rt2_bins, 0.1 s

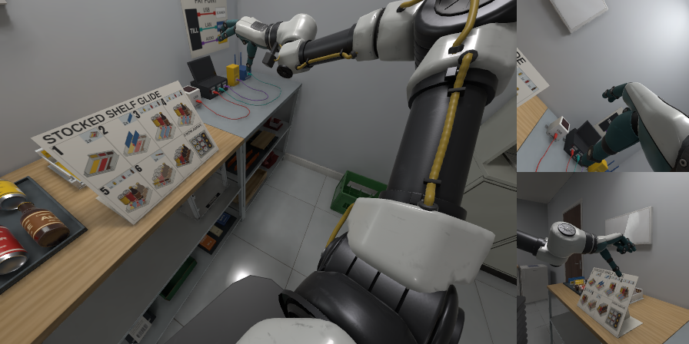R 652 -436 366, 74 -1 -68, 61 45 66, 96, tips 15 -12 123, 23 106 124, 6 106 125, -10 40 66, -21 39 60. Base. Head -40 43. Camera 99 -59 516, 50 -47 -73, -64 -77 6

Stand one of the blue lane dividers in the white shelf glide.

0 127 135 133 124 126 138 0 128 128 128 128 128 128 128 128 128 128 128 128 128 128 128 128 128 128 128 128
